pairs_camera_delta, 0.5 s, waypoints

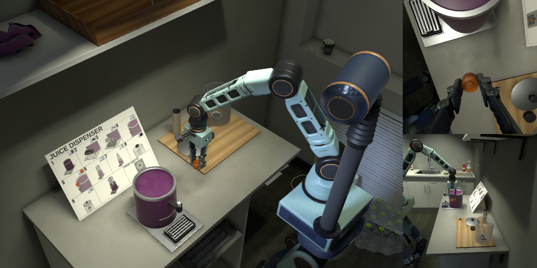R -16 109 1734, -2 74 68, -73 -47 49, 32. Base. Camera 2245, 2 -73 -68

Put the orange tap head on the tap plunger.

position x=-38 y=+47 z=-119 rotation rx=+0.2 ry=-24.8 rz=-22.8 grip=-4 | base forward=+0 left=+0 turn_left=+0.0
